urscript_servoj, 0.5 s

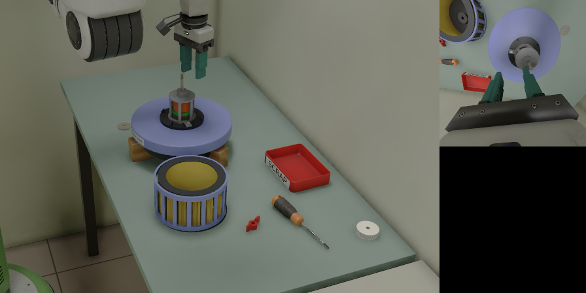R joints -136 91 103 97 -90 -77 -20, 358 466 263, 0 0 -100, -86 51 0, 42. Torso joints 511. Base. Camera 760 -981 998, -18 82 -54, 97 24 3
servoj([-2.3665, 1.5913, 1.7987, 1.6927, -1.5629, -1.3361, -0.3576])
rq_move(140)
set_torso([0.511])
set_base([0.000, 0.000, 0.0000])

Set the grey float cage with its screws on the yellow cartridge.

servoj([-2.3884, 1.4950, 1.8599, 1.5496, -1.5023, -1.2811, -0.0253])
set_torso([0.518])
